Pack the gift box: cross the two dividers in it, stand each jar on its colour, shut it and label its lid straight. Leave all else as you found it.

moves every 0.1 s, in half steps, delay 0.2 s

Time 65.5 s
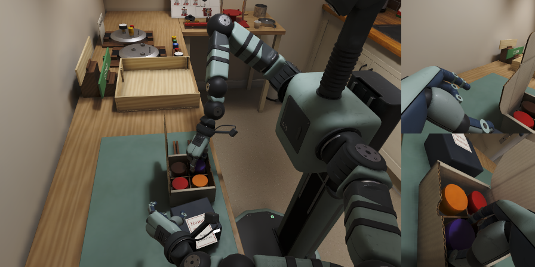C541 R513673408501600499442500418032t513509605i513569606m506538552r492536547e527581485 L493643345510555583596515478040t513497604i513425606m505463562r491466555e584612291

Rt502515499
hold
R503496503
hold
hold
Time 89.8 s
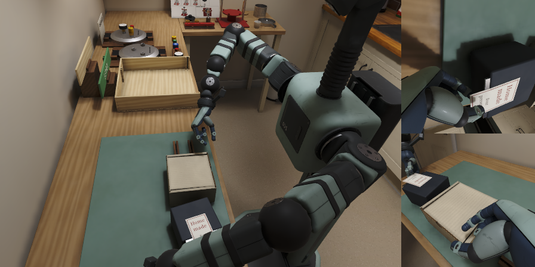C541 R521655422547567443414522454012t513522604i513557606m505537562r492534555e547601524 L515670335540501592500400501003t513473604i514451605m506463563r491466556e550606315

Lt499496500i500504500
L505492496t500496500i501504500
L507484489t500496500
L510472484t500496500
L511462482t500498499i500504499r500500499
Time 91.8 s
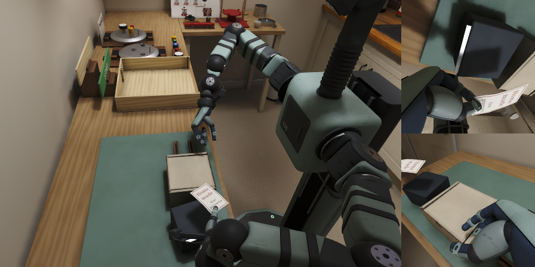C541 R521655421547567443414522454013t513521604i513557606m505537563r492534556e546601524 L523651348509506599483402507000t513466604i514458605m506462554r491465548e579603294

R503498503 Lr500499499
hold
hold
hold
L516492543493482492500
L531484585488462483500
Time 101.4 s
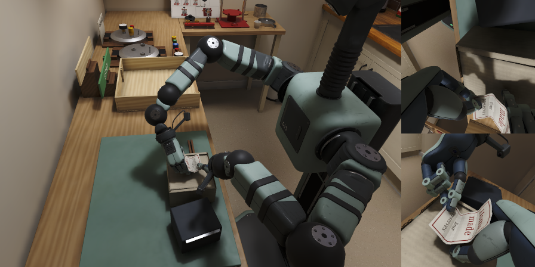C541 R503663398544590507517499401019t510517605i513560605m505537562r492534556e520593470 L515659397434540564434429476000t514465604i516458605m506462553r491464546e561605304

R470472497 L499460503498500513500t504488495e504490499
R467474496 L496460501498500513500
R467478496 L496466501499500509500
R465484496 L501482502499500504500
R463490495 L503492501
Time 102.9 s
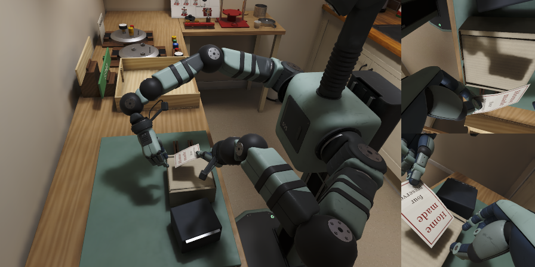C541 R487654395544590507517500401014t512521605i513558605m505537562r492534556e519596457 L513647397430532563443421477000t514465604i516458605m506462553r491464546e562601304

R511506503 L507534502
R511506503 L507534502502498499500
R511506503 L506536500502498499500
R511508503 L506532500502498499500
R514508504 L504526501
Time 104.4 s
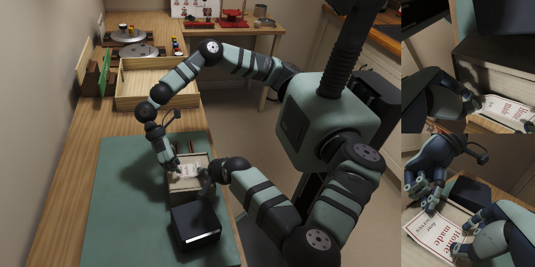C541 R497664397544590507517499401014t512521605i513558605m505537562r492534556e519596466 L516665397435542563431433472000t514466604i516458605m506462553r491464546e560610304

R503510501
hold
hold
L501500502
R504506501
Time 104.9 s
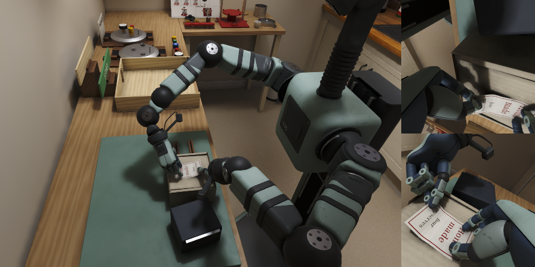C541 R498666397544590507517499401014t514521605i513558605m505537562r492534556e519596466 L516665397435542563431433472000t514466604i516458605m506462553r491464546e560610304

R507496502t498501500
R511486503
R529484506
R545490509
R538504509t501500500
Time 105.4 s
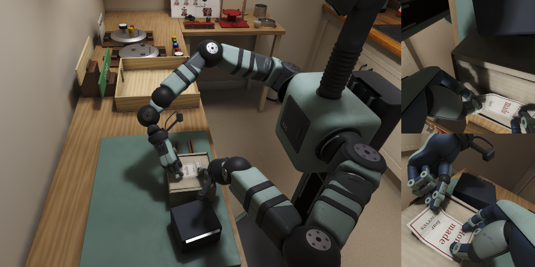C541 R499665397544590507517500401013t512521605i513558605m505537562r492534556e519594468 L515665397435542563431433472000t514466604i516458605m506462553r491464546e560610304

R520516504
R506518500
R502512499
L504498501
Rt498500499
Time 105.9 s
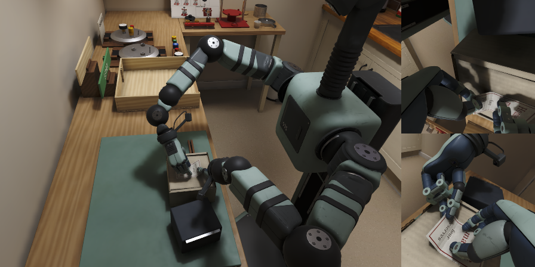C541 R505666398544590507517499401014t514521605i513558605m505537562r492534556e519594471 L515665397435542563431433472000t515466604i516458605m506462553r491464546e560610304

hold
hold
Rt497501500 Lt502491497i500508497
Lt501497499i500502499
Lt500501500i500499500
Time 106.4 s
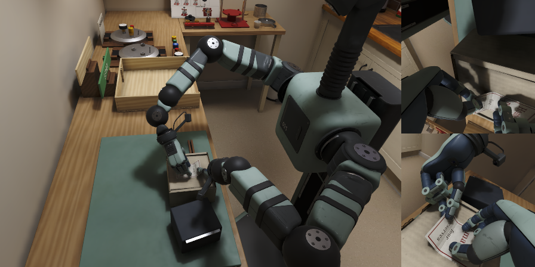C541 R505666398544590507517499401014t514520604i513557605m505537562r492534556e519594471 L515665397435542563431433472000t515466604i516458605m506462553r491464546e560610304

Rt497501500
Ri499501500 Li500498501
Rt496501500 Lt500500499i500497501
Lt500502499i500495501
Lt500507500i499489500m500501503r500501503
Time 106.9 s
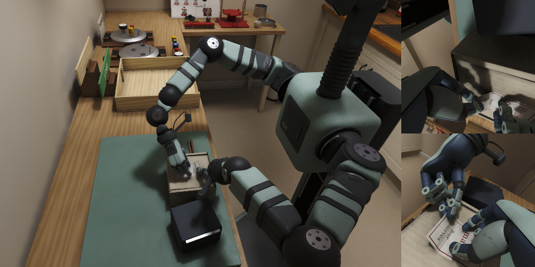C541 R505666398544590507517499401014t513521604i512557605m505537562r492534556e519594471 L516665397435542563431433472000t515468605i516457606m506462553r491464546e560610304

Ri500501501 Lt499507500i498486499m500500505r500501504
Lt499504500i498487497m500500505r500500505
Rt496501500 Lt499500500i498490497m500500505r500501505
Li497493498m500501504r500501504
Rt496501500 Lt499499500i497495500m500501504r500501503
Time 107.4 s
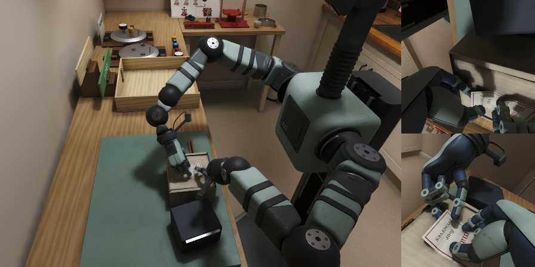C541 R505666398544590507517499401013t513521605i513557606m505537562r492534556e519594471 L515665397434541563431433472008t514474604i514445603m506463559r491465552e560610304

Li496497501
Ri499502500 Li497498502r500500501
Rt496501500 Li498501501r500500501
Li500506501
hold
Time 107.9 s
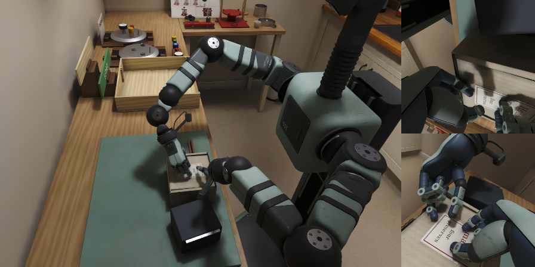C541 R505666398544590507517499401013t512522605i512558606m505537562r492534556e519594470 L516665397435542563431433473008t513474604i512441605m506464562r491466555e560610304

Ri500501499 Li501505500
Rt496500499
Ri500500499
Ri500499500 L509496501
Rt496500500 L518494503
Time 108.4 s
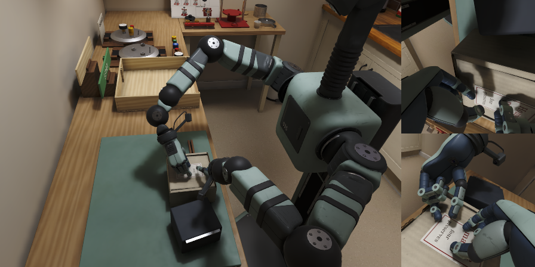C541 R505666398544590507517500401013t513522604i512559605m505537562r492534556e519594470 L516665397435542563431433472005t513474604i513448605m506464562r491466555e560610304

L529492506
R503506503t496499500 L540490508
R508496504 L554480511e510496493
R514486504 L562468510e513490494
R531484505e503496522 L562450510
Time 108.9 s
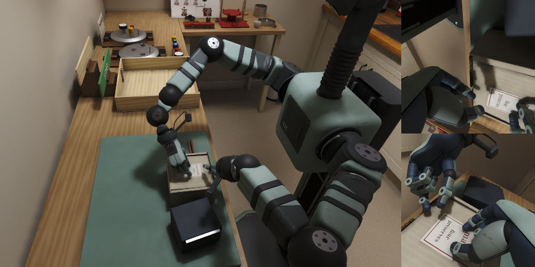C541 R506666398544590507517500401013t511522604i512558605m505537562r492534556e520593471 L524663399435542563431433472005t513474604i513448605m506464562r491466555e562609303

R547490508t502500500e505496528 L554438511
R538506509t503500500 L537444510e507482496
R518516505 L516468505e497510499
R504516501t502500500 L503488501e494520500
hold
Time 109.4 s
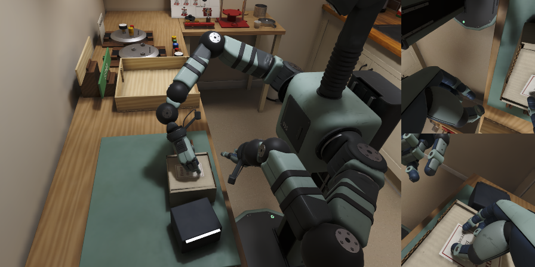C541 R513666400544590507517499401014t512521604i512558605m505537562r492534556e520592476 L535650401435541563431433472005t513474604i513448605m506464562r491466555e564604302

hold
L503500501500500500500
hold
Ri500500501
R503504501t499501501 L502494493t499505500i499495500
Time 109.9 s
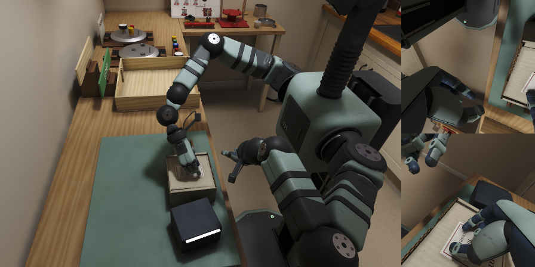C541 R513666399544590507517499401014t513520604i513558605m505537562r492534556e520593476 L535650401435542563431434472005t513474604i513448605m506464562r491466555e564606302

R501506502 L500488479t499508500i499492500
R501508502 L496474455t500511500i500489500
Rt498501500 L491460425t500512500i500489500
L490450407t500512500i500489500
L490446400t500512500i500489500
R503502503t497501499 L490452415t500512500i500489500
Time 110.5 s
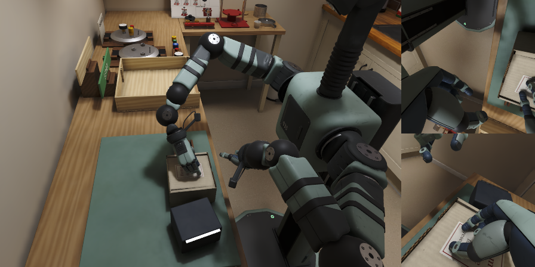C541 R513666399544590507517499401013t514521605i513557606m505537562r492534556e520593475 L533644389435542563431434472024t512486604i513435605m506464563r491466555e579604293

R503492503i499501499 L494466441t500510500i500490500
R504474505t497501499 L497482470
R502454508t499500500
R502456508t501499500 L503498501
R502476506 L503498503
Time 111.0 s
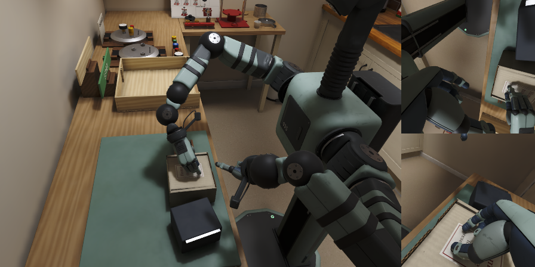C541 R513663400544590507517500401012t511522604i512557605m505537562r492534556e521590477 L531635372435542564430434472047t512501604i513420605m506464563r491466555e590604290

R503494503
hold
hold
hold
hold
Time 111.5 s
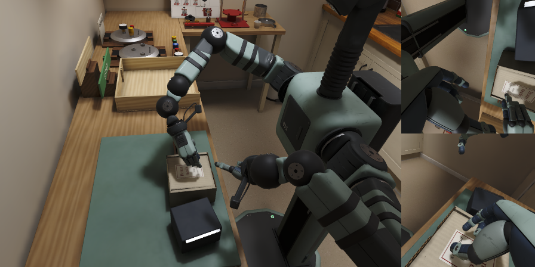C541 R513659400544590507517499401013t512521604i512558605m505537562r492534556e522589477 L531635372435542563431434472047t512502604i513420605m506464563r491466555e590604290

L503500503
L503500503
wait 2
R497468532t500495500i500505500
R494438563t500492500i500508500
R492420582t500489500i500511500
R493420586t500489500i500511500
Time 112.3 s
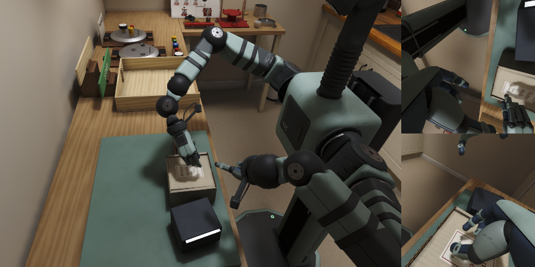C541 R512655404544590507517500401017t512519604i512560605m505537562r492534556e525585482 L531635372435542563430434472047t512502604i513420605m506464563r491466555e590604290

R494424581t500488500i500511500
R495434571500498500500t501488500i501511500
R495452550
R497470532i500505500
R498486515t500498500
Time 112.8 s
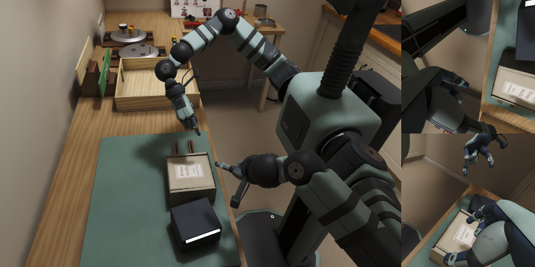C541 R510636424543590507517499402043t512501604i513578605m505537562r492534556e534576494 L532635372435542563431434472047t512502604i513420605m506464563r491466555e590604290

hold
R503498501
hold
hold
hold
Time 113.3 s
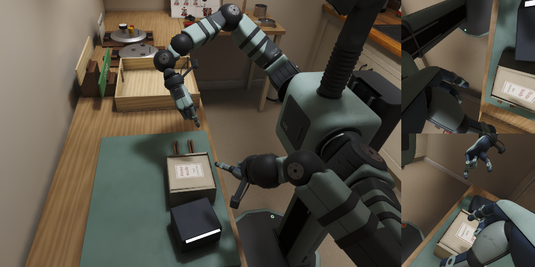C541 R509634427544590507518500402048t513498604i512581605m505537562r492534556e535575495 L531635372435542563430434472047t512502604i513420605m506464563r491466555e590604290

hold
hold
hold
hold
hold
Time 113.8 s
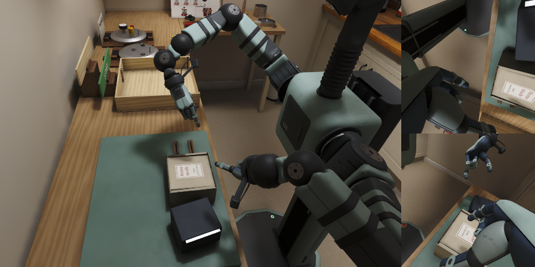C541 R509634427544590507518500402048t513498604i512581605m505537562r492534556e535575495 L532635372435542563431434472047t512502604i513420605m506464563r491466555e590604290

hold
hold
hold
hold
hold
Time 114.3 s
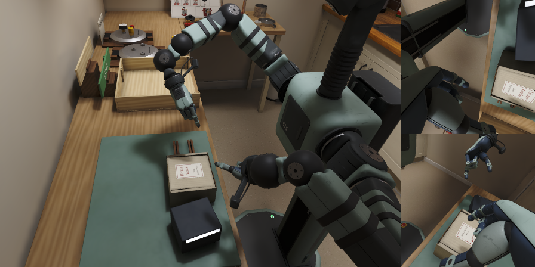C541 R509634427544590507518500402048t513498604i512581605m505537562r492534556e535575495 L532635372435542563431434472047t512502604i513420605m506464563r491466555e590604290

done
